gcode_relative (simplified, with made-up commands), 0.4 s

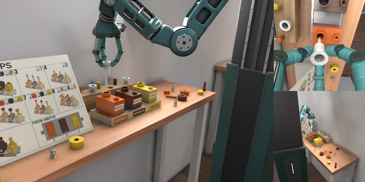R 397 -292 217, 0 0 -100, 18 98 0, 26, tips 0 -21 152, 18 11 152, -19 11 152. Base. Camera 826 513 397, -55 -78 -30, -82 57 4

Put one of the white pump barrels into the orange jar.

G91 G1 X1.1 Y1.9 Z-8.0 A0.0 B0.0 C0.0 S11.1
